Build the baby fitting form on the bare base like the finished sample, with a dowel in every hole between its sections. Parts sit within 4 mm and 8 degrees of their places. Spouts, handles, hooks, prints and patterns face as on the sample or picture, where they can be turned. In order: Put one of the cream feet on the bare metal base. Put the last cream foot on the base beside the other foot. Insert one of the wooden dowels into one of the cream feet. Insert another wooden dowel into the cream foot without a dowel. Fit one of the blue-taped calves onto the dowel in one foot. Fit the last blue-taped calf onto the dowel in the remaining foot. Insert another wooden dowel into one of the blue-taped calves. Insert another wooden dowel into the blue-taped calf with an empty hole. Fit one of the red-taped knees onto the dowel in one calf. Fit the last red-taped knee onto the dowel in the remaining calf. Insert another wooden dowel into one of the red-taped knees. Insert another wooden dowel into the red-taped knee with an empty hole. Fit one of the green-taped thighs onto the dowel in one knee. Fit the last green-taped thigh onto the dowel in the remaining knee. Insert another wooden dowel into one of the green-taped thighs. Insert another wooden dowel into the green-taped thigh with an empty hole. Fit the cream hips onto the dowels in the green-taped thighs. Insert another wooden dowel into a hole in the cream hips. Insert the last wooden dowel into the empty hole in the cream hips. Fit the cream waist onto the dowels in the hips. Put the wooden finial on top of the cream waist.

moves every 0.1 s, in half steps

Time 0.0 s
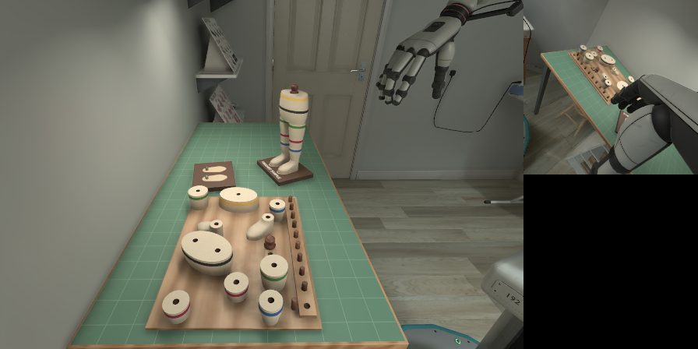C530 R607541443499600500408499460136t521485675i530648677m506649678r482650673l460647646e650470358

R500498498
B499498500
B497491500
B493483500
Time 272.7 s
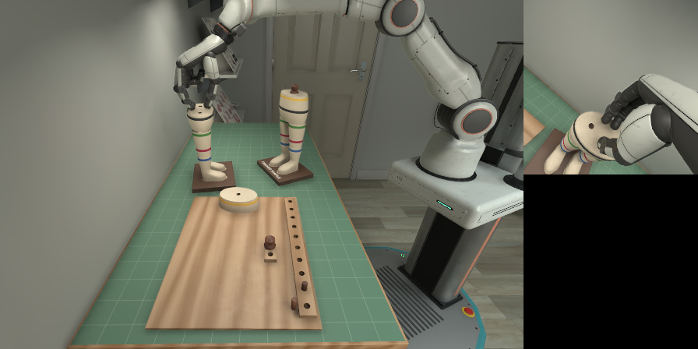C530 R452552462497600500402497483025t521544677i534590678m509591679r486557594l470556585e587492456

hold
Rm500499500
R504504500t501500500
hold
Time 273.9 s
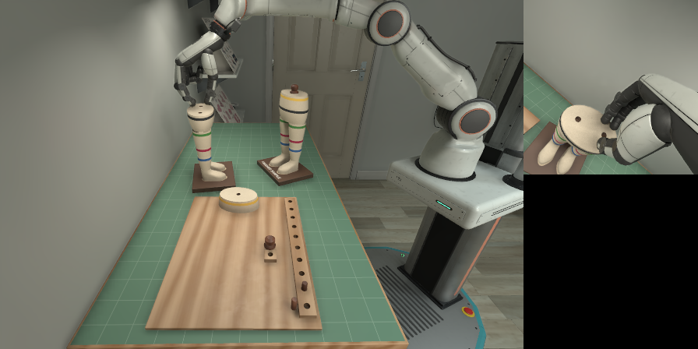C530 R451552470502600500402502483024t522543677i534589678m510589678r486557594l470556585e582498459

hold
hold
hold
R504500498
R504504498
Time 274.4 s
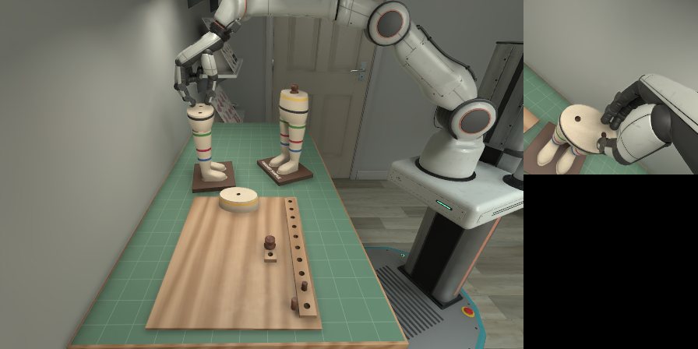C530 R451552470502600500402502483024t522543677i534589678m510589678r486557594l470556585e582498459

R504508498m499501500
R504512498m499501500
R504514498
R504520498t500500499
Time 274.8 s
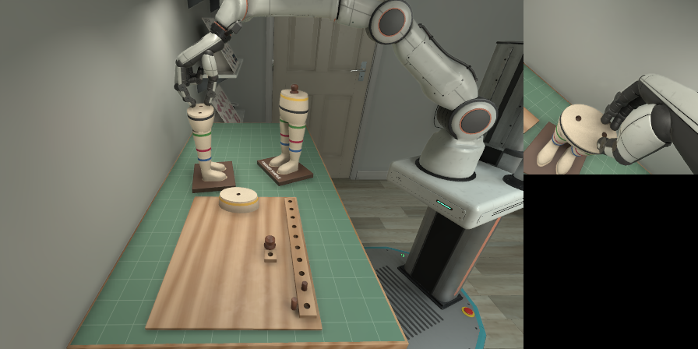C530 R451552469501600500402501483024t522543677i534589678m509588678r486557594l470556585e583497459

R504524500
R506528501m500502500
R506532501t500501500
R506538501i499500500
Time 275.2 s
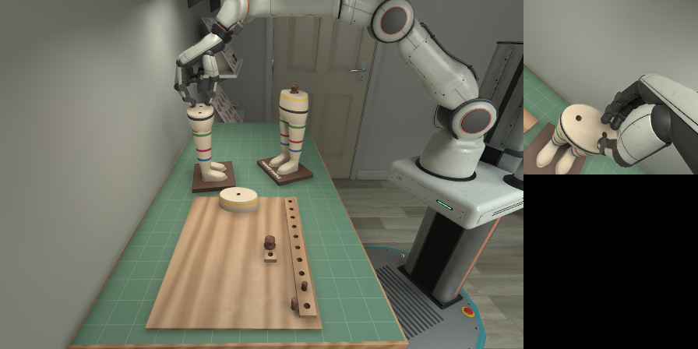C530 R451552469500600500402500483025t521543676i534589678m509589677r486557594l470556585e584496459

R504542500t500501500i499499499m501500500r500500499l501500499
R504546500501500494500t501505499i499496499m500497499r500501497l501500497
R504552500t502509498i500494499m500495499r500500496l501500496
R504554498t502515496i499491498m499494498r500500496l501500496
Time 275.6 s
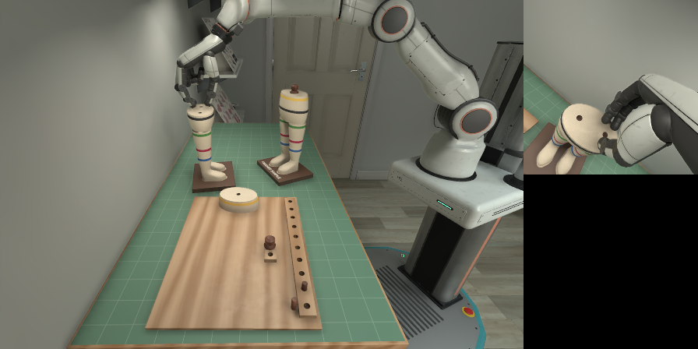C530 R451553469499600500401499483022t520544676i533589677m509587677r486557591l470556582e584496459

R504556498t502515496m500495498r500500496l501501496
R504558498t502509498i499495499m500498499r500500496l501501496
R504562500t502503500i500498500m500501501r500500496
R498500500500500498500t502501500i500499500r500501496l500501497
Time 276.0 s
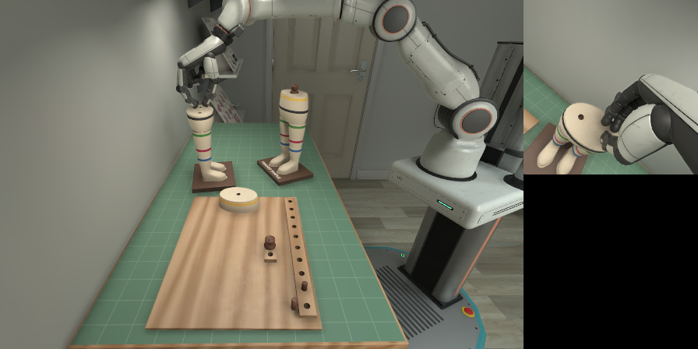C530 R451554469499600499401499483010t520553674i533584676m509583675r486557586l471557578e584496459

R498500500500500496500r499501496l500501497
Rt501501500r499501496l500501497
Rr499501497l500501497
R504502498r500502497
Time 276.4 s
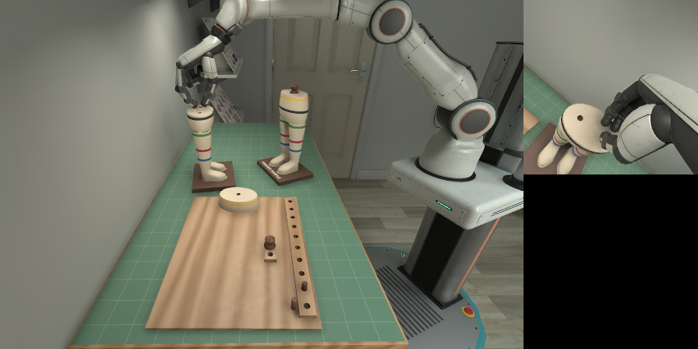C530 R451554469500600499401500483008t522554674i533583676m508584676r486558582l470558574e583497459

Rt500501500i500500501l500501498
R504498498502500496500t500497501i500502501m500502500r500502498
R504488498t500495502i501503501m500503501r499502500
R502478498t499490503i501506502m501505502r500498509l501497508
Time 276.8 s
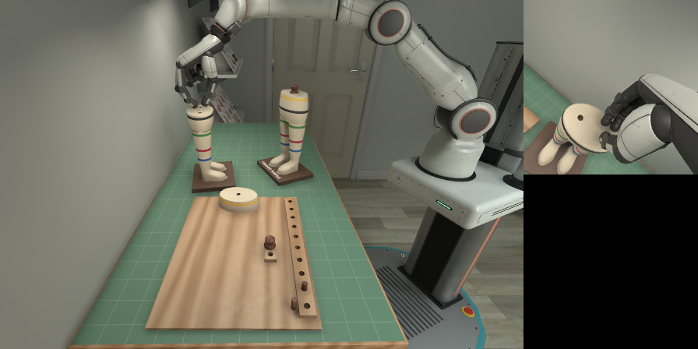C530 R451553469502600500401502483012t522552675i533585677m508586676r486560580l469559572e583498459

R502470500
R504478500i500502501
Rt500498500r500500503
Rr500500503l500500502
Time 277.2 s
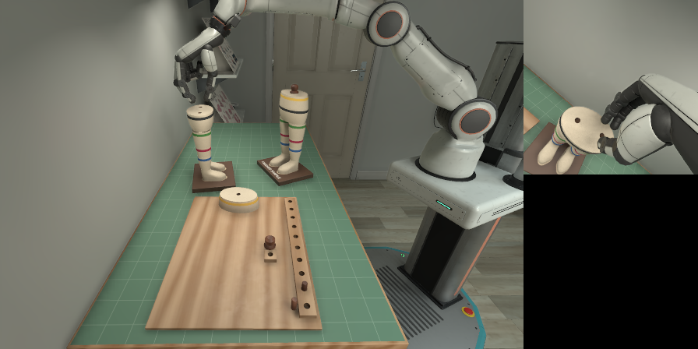C530 R451549469502600500401502483023t521544677i534589679m509589678r486558589l470556580e582498459

R502498496l500500502
R505496484r500500503l500500502
R509498471500500502500r500500503l500500502
R512498451
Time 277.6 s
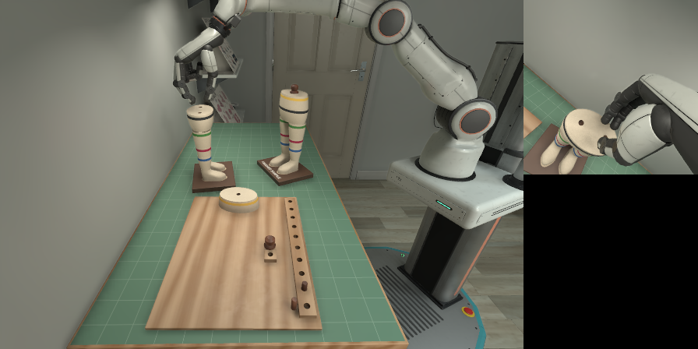C530 R451549466502600500401502483024t521544676i533589678m509589678r486557593l469556583e583497458

R513500441500500504500l501499502
R511506449
R509512469
R505510484
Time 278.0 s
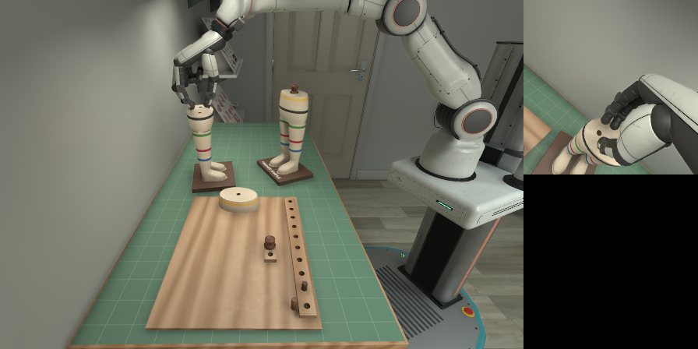C530 R453551456500600500401500483024t521544676i533589678m509589678r486557594l470555585e588492453

hold
hold
hold
hold
R504500500
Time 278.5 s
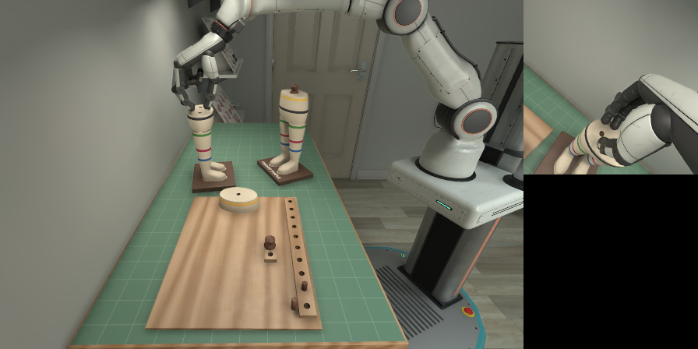C530 R453551455500600500401500483024t521544676i533589678m509589678r486557594l470555585e588491453

R504504500
R502508500
R502510500
R504510500
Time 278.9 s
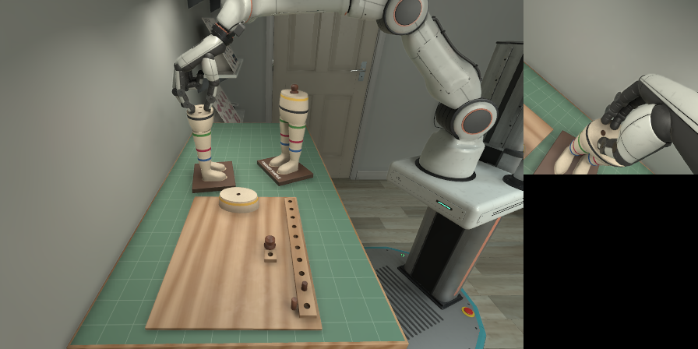C530 R453553455500600500401500483024t521544676i533589678m509589678r486557594l470555585e588491453

R504512500
R504516500
R504520500
R504526500i500501500
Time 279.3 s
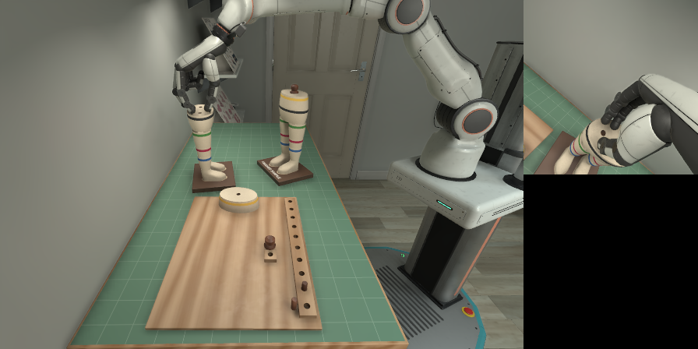C530 R453553455499600500401499483024t521544676i533588678m509589678r486557594l470555585e588491453

R504530500
R504534500
R504538500i501501500m499500500
R502544500
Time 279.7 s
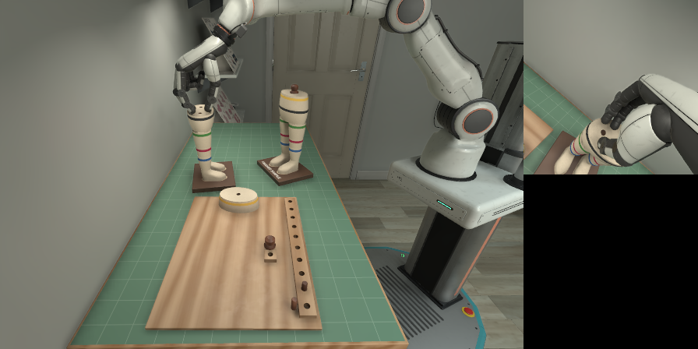C530 R454553455499600500401499483024t521544676i534589678m509590678r486557594l470555585e589491453

R502548500t501499501m499499500
R502554500
R502558500
R498502500500500500500
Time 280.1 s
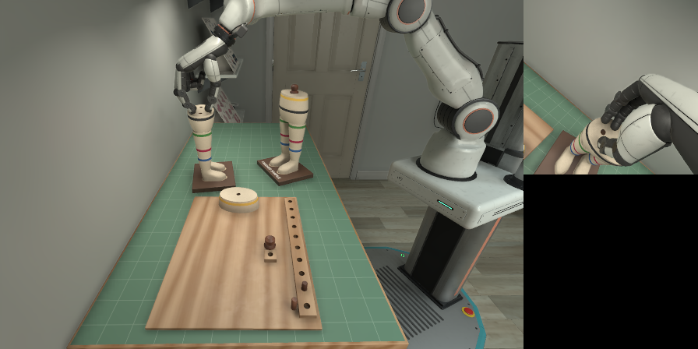C530 R454553455499600500401499483023t522545676i534590678m508589678r486557594l470555585e589491453

R496502500500500498500i500499500m501500500
Rt500499501
Rt499500500i499499500
hold
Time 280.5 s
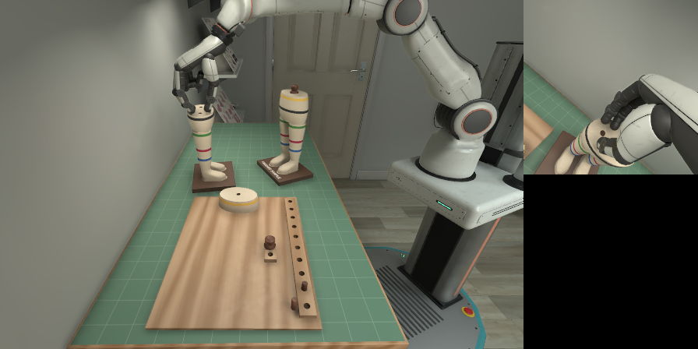C530 R453553455500600500401500483024t522544677i534589678m509589678r486557594l470555585e588492453

hold
R502492502
R504482502
R504472500
R504470498
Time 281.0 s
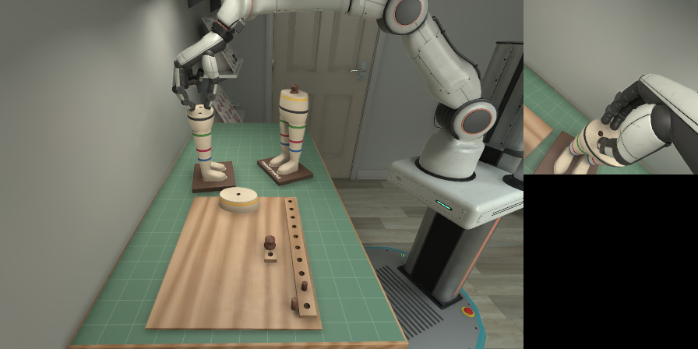C530 R453550456500600500401500483024t521544677i533589678m509589678r486557594l470555585e588491453

R502482498
hold
hold
hold
